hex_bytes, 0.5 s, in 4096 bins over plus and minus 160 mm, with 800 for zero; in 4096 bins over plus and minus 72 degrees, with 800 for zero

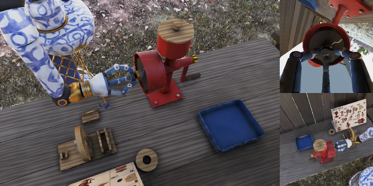R -38 563 432, 94 0 33, -33 -6 94, 39, tips 0 -28 146, 23 16 145, -24 12 145. Base. Camera 734, 0 84 54, 100 1 0

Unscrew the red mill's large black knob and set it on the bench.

7FE7FF7F6801802180D418008008008057F080680680F806800800800
